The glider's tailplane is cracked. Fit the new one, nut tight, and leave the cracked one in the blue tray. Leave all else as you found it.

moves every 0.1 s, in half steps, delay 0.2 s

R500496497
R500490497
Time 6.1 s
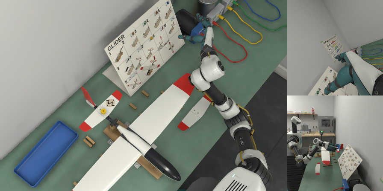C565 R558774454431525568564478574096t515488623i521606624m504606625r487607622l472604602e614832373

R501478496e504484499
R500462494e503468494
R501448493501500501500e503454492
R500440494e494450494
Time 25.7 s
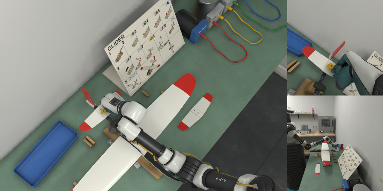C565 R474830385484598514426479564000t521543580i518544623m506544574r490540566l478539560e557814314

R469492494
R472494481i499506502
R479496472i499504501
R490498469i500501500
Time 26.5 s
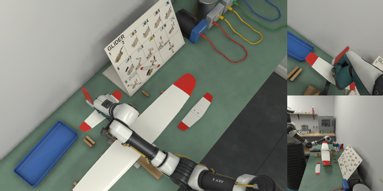C565 R467829380484598514426479564000t521544580i517547624m506544574r490540566l478539560e552811311

R532496500i500501500
R530496513i500501500
R524496523
R510498527i500501500
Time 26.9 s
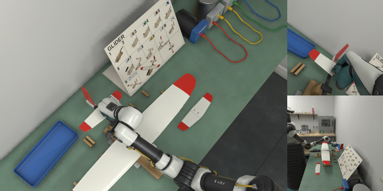C565 R472829379484598514426479564000t521543580i518545623m506544574r490540566l478539560e555814310

R499496530i499502501
R487494522
R478494517
R471494506i499504502
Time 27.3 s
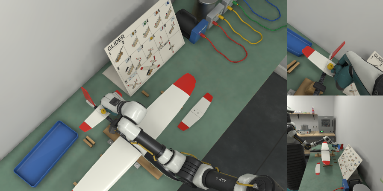C565 R474830385484598514426479564000t521543581i518543623m506544574r490540566l478539560e557814314

R468494495i499505502
R472494481i499505502
R479496472i500502501
R491498467i500499500
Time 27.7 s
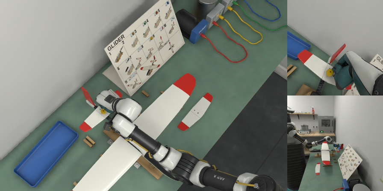C565 R467829386484598514426479564000t521544580i517550625m506544574r490540566l478539560e552809315

R503498467i500498499
R514498471
R522498478
R529498489
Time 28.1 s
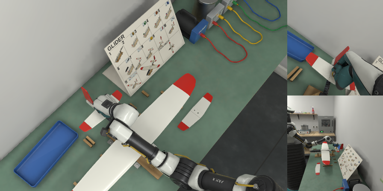C565 R466829381484598514426479564000t521544580i517548625m506544574r490540566l478539560e551810312

R531496499
R530496513i500502501
R524496523i499505502
R512496528i499503501
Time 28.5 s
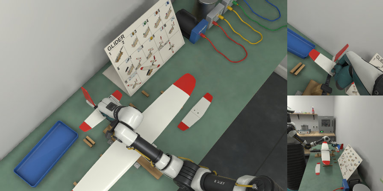C565 R471829379484598514426479564000t521543580i518545623m506544574r490540566l478539560e555814310

R501496531i499504501
R486494524i499505502
R476494518i499504501
R471494506i499505502
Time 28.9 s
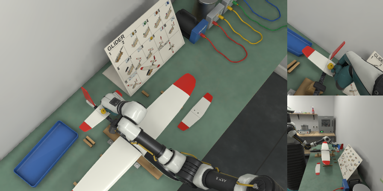C565 R473830386484598514426479564000t521543580i518545623m506544574r490540566l478539560e556813315

R469494494i499505502
R472494481i499505502
R479496472
R490498469i500499500
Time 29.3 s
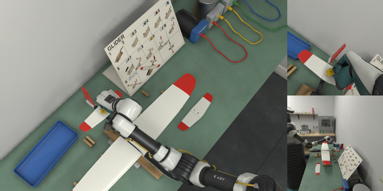C565 R467829386484598514426479564000t521544580i517550625m506544574r490540566l478539560e552809315

R503498467i500498499
R514496471
R523496476
R529498489i500497499
